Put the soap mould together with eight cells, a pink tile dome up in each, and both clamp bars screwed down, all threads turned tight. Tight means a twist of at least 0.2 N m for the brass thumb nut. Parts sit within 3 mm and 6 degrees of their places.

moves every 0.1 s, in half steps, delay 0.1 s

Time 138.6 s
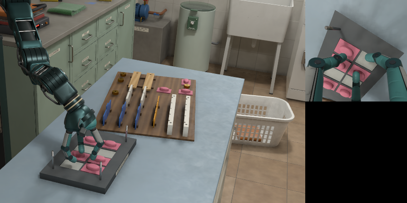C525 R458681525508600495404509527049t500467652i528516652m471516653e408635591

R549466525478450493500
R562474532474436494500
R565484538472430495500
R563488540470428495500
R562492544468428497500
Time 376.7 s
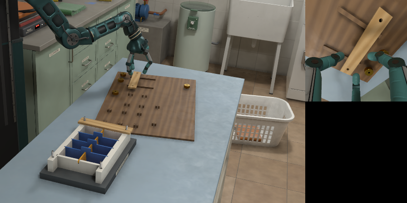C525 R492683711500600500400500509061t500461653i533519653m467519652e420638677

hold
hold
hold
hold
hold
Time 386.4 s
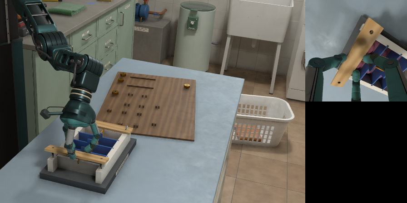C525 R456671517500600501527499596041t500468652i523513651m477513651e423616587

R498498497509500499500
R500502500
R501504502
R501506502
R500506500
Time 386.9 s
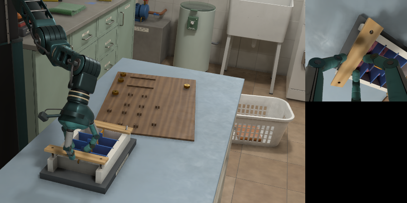C525 R456672517501600506527494596041t500468652i523513651m477513651e424612585

hold
R500502500
R500502500
hold
hold
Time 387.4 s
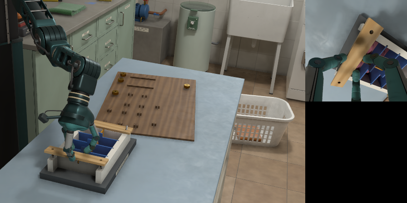C525 R456673517501600506527494596041t500468652i523513651m477513651e424612585

hold
R500506500
R500510500
R500514500502500499500
R500514500
R499512498
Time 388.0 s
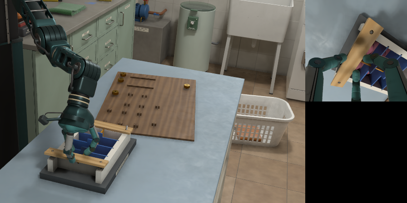C525 R456675517501600507527493596041t500467652i523513651m477513651e424611584

R499510498
R500508500
hold
R500506500
hold
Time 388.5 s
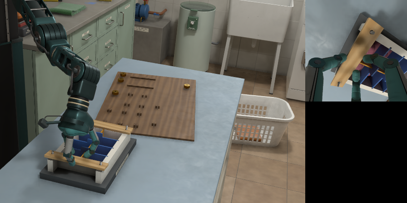C525 R456677517501600507527493596041t500467652i523513651m477513651e424610584

hold
hold
Rt500509498i494497498m505497498
Rt500505499i500500499m500500499
Rt500499500i506503501m494503501
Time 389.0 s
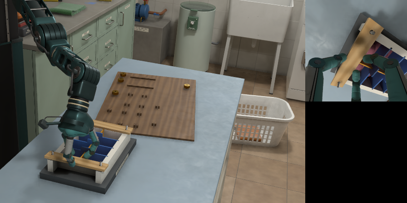C525 R456677516501600507527493596041t500467653i523513651m477513651e424610584

Rt500498500i508505502m492504502
Rt500498500i508505502m492505502
hold
Ri501501500m498501500
hold
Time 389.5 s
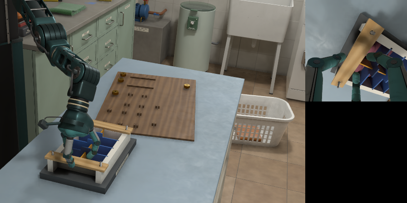C525 R456677516501600507527493596055t500465653i531518653m469518653e424610584

R500492500m501500500
R500478500
R500468500
R500464503
R500472503
R500484500
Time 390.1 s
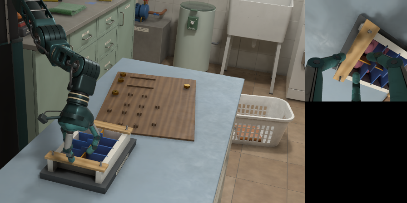C525 R456672516501600507527493596054t500465653i531518653m469518653e423612585

R500496500
hold
hold
R516490518500498500500t500505500i495497500m505497500
R535482539498494501500
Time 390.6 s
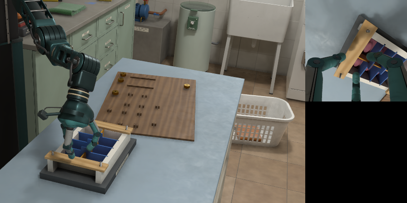C525 R456669517501600507527493596053t500466653i530517653m470517653e424613585

R555482566498488501500t500506500i495497500m505497500
R565486584498484501500t500506500i495497500m505497500
R569492596500482500500t500503499i497498499m503498499
R566494598500482500500t500506498i492496497m508496497
R561496602500482500500t500501500i499499500m502499500
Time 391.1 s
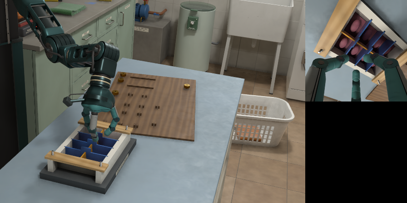C525 R471666536500600505515495599038t500473652i524514652m477513652e429622596

R556496602500482500500t500504499i496497499m504497499
R552498606500482500500t500499501i502501501m498501501
R548498608500482500500i501501501m498501501
R541500608500482500500
R538500611500480500500
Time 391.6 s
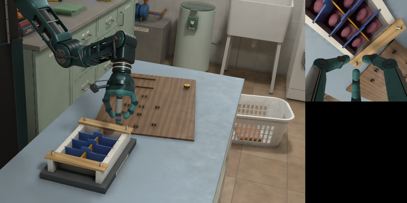C525 R485665566500600504498496600034t500475652i522513652m478513652e435634615

R531500611501480502500
R526500615501480502500
R520500616500480500500
R514500615500480500500
R508500617500480500500
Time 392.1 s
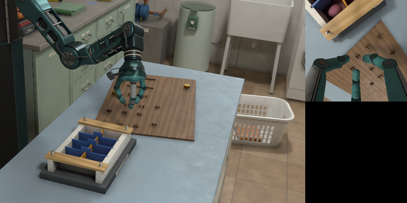C525 R491665593499600503481497598035t500475652i522513653m478513653e436640627

R503500616500480500500
R497500616500480500500
R490500616500478500500
R483502616500478500500
R477506615500478500500
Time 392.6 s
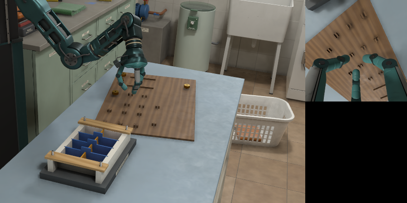C525 R490665626499600501462499592035t500475652i522513653m478513653e432647646

R470508613500478500500
R463512610500478500500
R458518606500476500500
R453528603500476500500
R451542592500478500500
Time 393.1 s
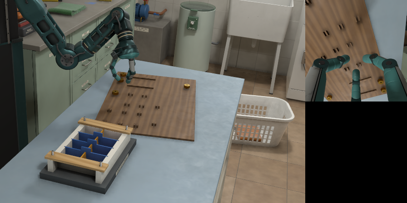C525 R480669654500600500443500582035t500475652i522513653m478513653e421654659

R451556579502482499500
R464564553502488499500
R481560528500492500500
R494538509
hold
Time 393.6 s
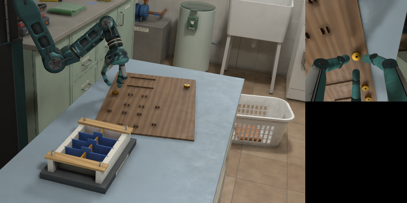C525 R473683666500600499435501576035t500475652i522513653m478513653e408660661

hold
hold
R500518500
R500538500503500500500
R500546500
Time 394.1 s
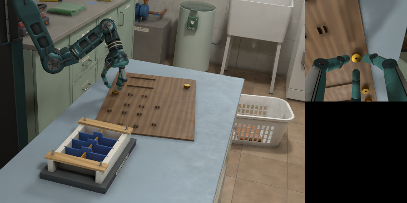C525 R473687666500600500435500576035t500475652i522513653m478513653e407660660

R500538500
R500520500
hold
R500500500
hold
Rt500502500i497498500m503498500
Rt500505500i495497500m505497500
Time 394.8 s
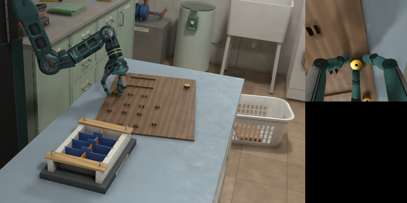C525 R473692666500600501435499576035t500475652i522513653m478513653e405661660

hold
Rt500505500i495497500m505497500
Rt500505500i495497500m505497500
Rt500500501i499500500m505497500
Rt500502499i496498498m504498498
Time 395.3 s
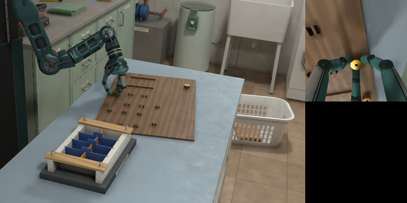C525 R473692666500600501435500576023t500480653i517510654m483510654e405661660

Rt500506497i491495495m508496495
Rt500508496i489494494m509495494
Rt500506497i491495496m507496496
R499498498
R500488500
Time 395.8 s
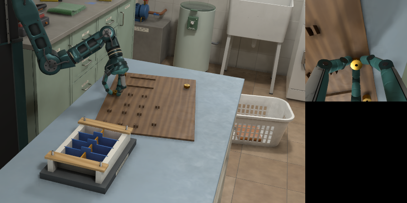C525 R473692666500600501435499576022t500481652i517510653m484509652e405661660

R500474500m508496497
R500454500m508495496
R500446500t500506497i491494495
R500460500
R500484500
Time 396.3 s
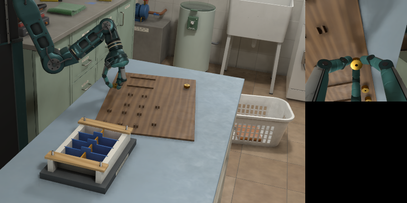C525 R473682666500600501435500576021t500481652i517510652m484509652e408659661

Rm509495496
Rt500507497i490494495
R502498496m509495495
R515494479m510494495
R531490458500502500500
R549486431500504500500i489493495
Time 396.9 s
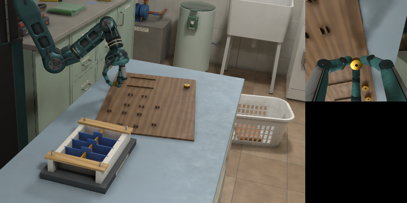C525 R475681664500600500435500576021t500481652i517510652m484509652e411659660

R555482411500506500500t500508497
R554478400
R548478396500504500500
R543480395500504500500
R536480393500506497500
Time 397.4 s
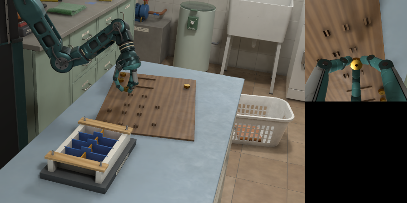C525 R488677640499600501438498579021t500481652i517510653m484509652e423653651

R529480390
R525482388499504498500
R519482386500504500500
R511482386500506500500
R504482386
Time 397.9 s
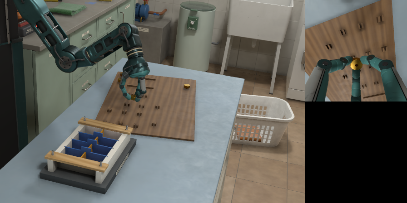C525 R494672614499600502441498581021t500481652i517510653m484509652e429648640

R500484387499504498500
R494486386499504498500
R490488387499504498500
R483492387499504498500
R479496392500504497500
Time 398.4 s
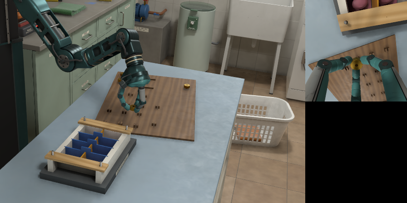C525 R494669584500600502444498583021t500481652i517510653m484509652e432642624

R480508411
R484516440499502498500i489492494
R492514471
hold
R500500500
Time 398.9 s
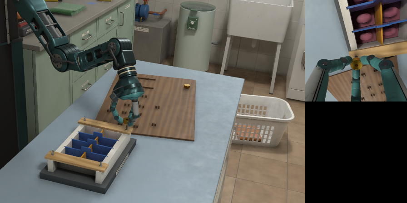C525 R490671565501600502446498584021t500481652i517510652m484509652e430638614

hold
hold
R500502500498500501500
R501506502497500502500
R502508503
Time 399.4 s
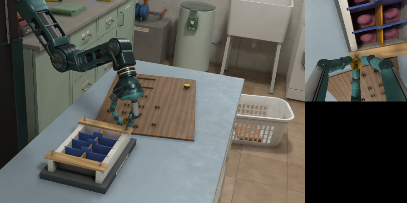C525 R490671565501600501446499584021t500481652i517510652m484509652e430638615

R500508503
R498508501
R499508498
hold
hold
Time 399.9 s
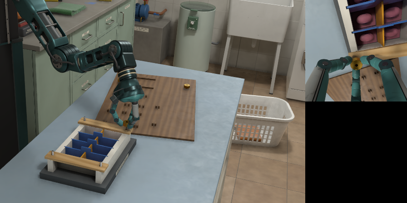C525 R490673565500600501446499584021t500481652i517510652m484509652e430639615

hold
hold
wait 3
R499504498
R499508498
R499510498
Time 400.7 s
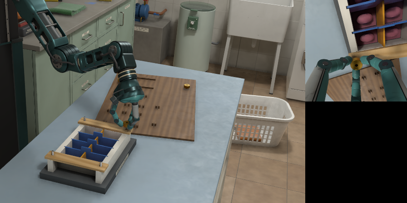C525 R490674565500600501446500584021t500481652i517510652m484509652e430639615

R499508498
hold
R499502498
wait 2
Rt500504498i494496497m506497497
Rt500501500i499500500m501500500
Rt500499500i501500500m499500500
Rt500498500i502501500m499501500
Rt500498500i502501500m498501500
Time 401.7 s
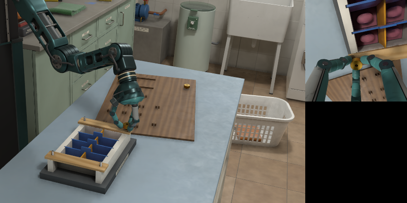C525 R490675565500600501446500584025t500480652i518510653m482511653e430639615

Rt500497500i503501500
Rt500491500i507504500m492504499
Ri507504500m491505499
Rm493504500
Ri503502500m497502500
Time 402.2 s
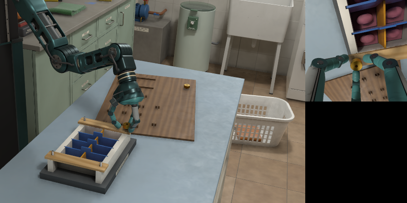C525 R490675565500600501446499584042t500471652i525514653m474515652e430639615

hold
Rm501500500
R496498505
R492496513
R490496517
R494496512
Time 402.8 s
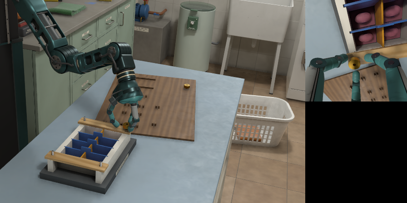C525 R488675567500600501446500584044t500470652i526515653m474515652e429641617

R487498507
R471500504
R459502515
R461500531
R474500546t500505499
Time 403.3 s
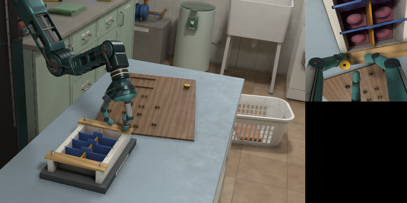C525 R482674570500600500447500585047t500465653i526515653m474515652e424646619

R497500551500500500500t500506499
R524500540
R539500516t500501500
R542500490t500499500
R535500467
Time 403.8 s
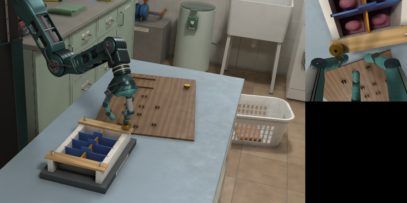C525 R487675577500600500447500584042t500472652i526515653m474515652e426645622

R522500455
R501500447t500493502
R476502453498502501500t500491503
R452502468t500492502
R447502501
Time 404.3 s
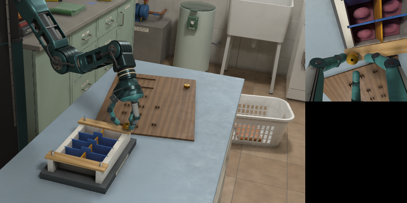C525 R486675567499600500446499584046t500466653i526515653m474515652e427642617

R458498530t500501500
R478498548t500503500
R502500550t500504499
R523502535
R537502513
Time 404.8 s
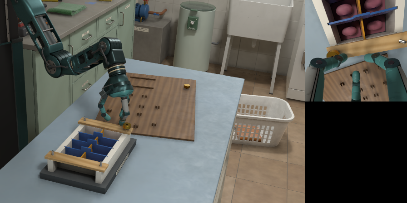C525 R481674576500600500447500585044t500469653i526515653m474515652e423648622

R540500491
R535500470
R524500455t500496501
R503500446t500492502
R478502452t500490503
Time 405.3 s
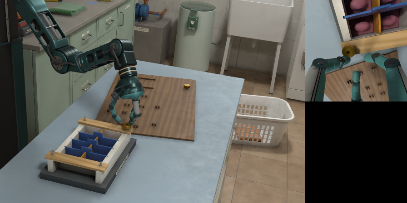C525 R491674572500600501446500584041t500474651i526515653m474515652e429641619

R452502468t500492503
R446502500
R458498530t500501500
R479500550t500503499
R502502550t500504499
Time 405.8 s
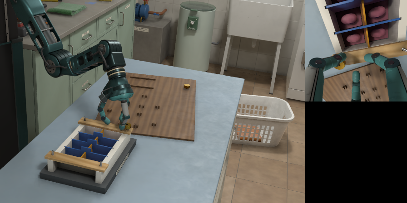C525 R480675573500600500447500585046t500467653i526515653m474515652e423647621

R523502535
R537500513
R540500491
R537500469
R523500454
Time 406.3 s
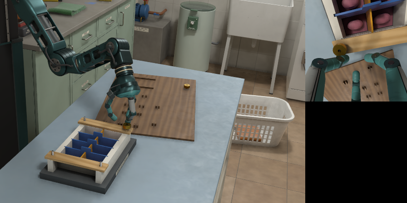C525 R488675576500600500447499585040t500476651i526515653m474515652e428644621

R503500446t500493502
R476502453t500491502
R451502469t500492501
R446500500
R458498530
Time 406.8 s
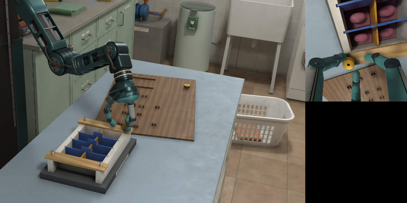C525 R485675567500600500447500585047t500466653i526515653m474515652e427643618

R480500547t500502500
R502502550t500504500
R523502535t500504500
R538502515t500503500
R542500490t500501500
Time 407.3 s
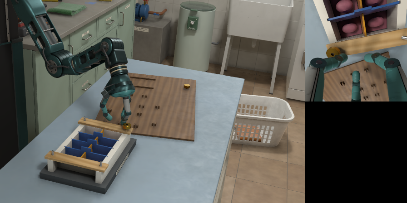C525 R483675577500600500447500585044t500470653i526515653m474515652e423648623

R538500470
R523500454t500496501
R504500443t500492502
R488502449t500490502
R482502464t500492501
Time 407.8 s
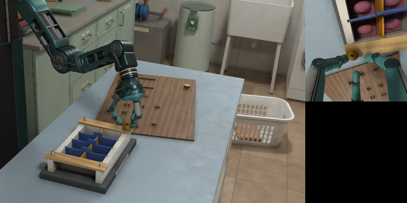C525 R490675568499600500446500584045t500469653i526515653m474515652e429641617

Rt500498500
R498498501t500502500
R503500508t500503500
R503500508t500503500
R501500509
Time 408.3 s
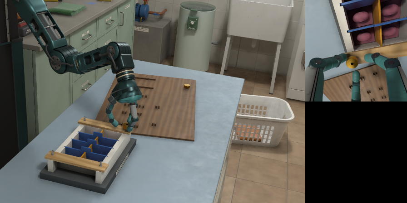C525 R488675567500600500447500585045t500469653i526515653m474515652e428641617

R490500510499498498500
R471500508
R460500516t500502499
R459502532t500506498
R473502549t500510498
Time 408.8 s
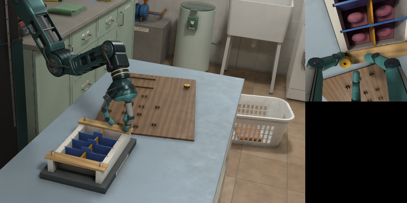C525 R482675570501600498447502585050t500460654i526515653m474515652e424646620

R497502557t500513497
R524500547t500509498
R540500521t500502499
R543500491501500502500t500498501
R537500466t500497501
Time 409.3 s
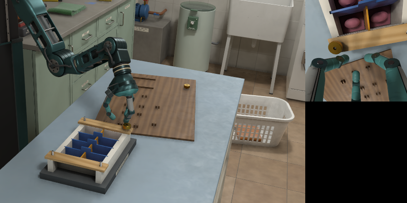C525 R487675578500600499446501584042t500473652i526515653m474515652e426646623

R519500454t500497501
R501498453
R478498462
R457500474t500497500
R448502503
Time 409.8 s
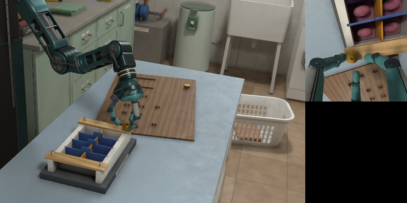C525 R489675569500600499446501584046t500466653i526515653m474515652e428642618

R452502529t500505499
R472502550t500508499
R498502558t500510498
R524500547t500508498
R540500521t500502499
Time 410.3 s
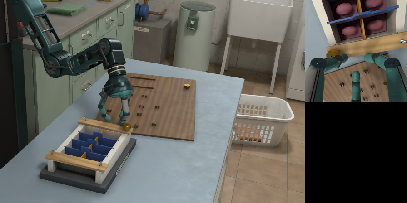C525 R483675578500600499446501584043t500472652i526515653m474515652e423648624

R542502490t500499500
R534500465t500497501
R519500454
R500498456
R479500464
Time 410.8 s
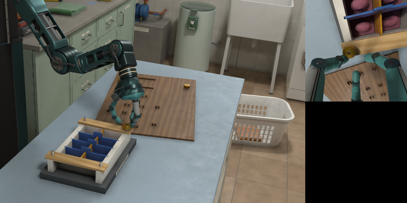C525 R490675573500600500446500584042t500472652i526515653m474515652e429643621

R456500477t500497501
R447502501t500501500
R451502528t500505499
R472502550t500508498
R499502560t500509498
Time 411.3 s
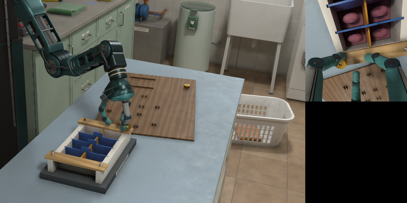C525 R481675571500600499447501585048t500464654i526515653m474515652e424646620

R525500548t500507498
R542502527t500502499
R543502498t500499500
R538500470
R519498454t500498501
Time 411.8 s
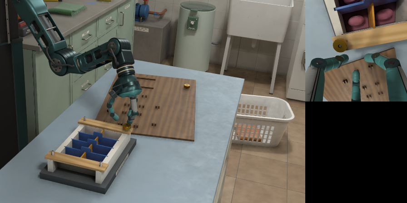C525 R489676578500600499446500584043t500471652i526515653m474515652e426646624

R497498451
R472500461
R450500475
R441502500
R448502530t500507498
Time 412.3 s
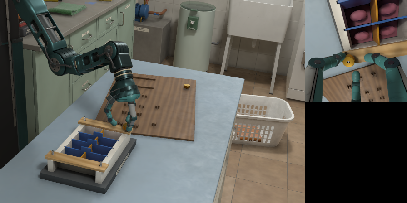C525 R484675568500600499446501584048t500464654i526515653m474515652e425645619

R471500553t500508498
R502500560t500507498
R528502546t500501500
R545504522t500499500
R549500492
